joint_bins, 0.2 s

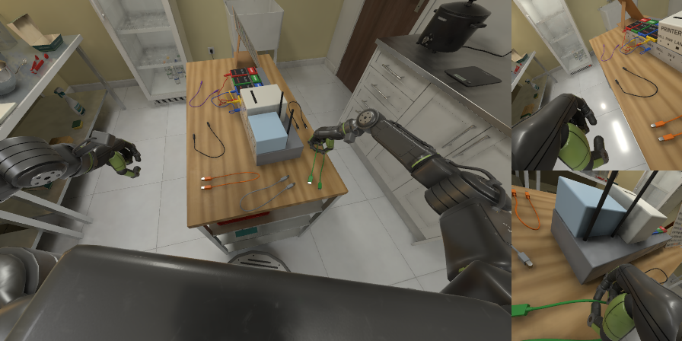R joints 62 36 -69 60 102 -58 -43, 575 -183 49, -14 11 -98, 56 83 1, 0, tips 18 37 106, 20 51 108, 7 45 64, -10 43 56, -22 42 52. L joints 88 111 -95 142 57 -56 72, 329 376 196, 11 -23 -97, -90 -43 0, 10, tips 17 -29 106, 18 -65 107, 6 -43 74, -10 -40 67, -21 -39 60. Torso joints 467. Base. Head 7 57. Camera 92 10 603, 54 7 -84, 12 -99 0

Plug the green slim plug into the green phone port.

129 128 128 128 128 127 129 0 128 128 128 128 128 128 128 128 128 128 128 128 128 128 128 128 128 128 128 128 128 128 26 128 128 128 128 128 128 128 128 128 128 128 128 128 128 128 128 128 128 128 128 128
